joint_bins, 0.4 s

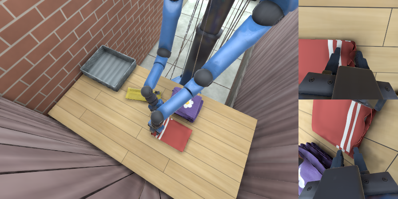R joints -8 11 84 36 -81 -20, 526 -21 42, 13 61 -78, 49 -72 -49, 28. L joints -23 45 34 -4 -73 14, 650 -11 34, 12 2 -99, -17 -99 -4, 40. Torso joints 715. Base. Camera 825 76 977, -34 -23 -91, -50 87 -3

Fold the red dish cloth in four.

131 124 136 113 129 134 76 121 143 99 126 144 137 109 128 128 128 128
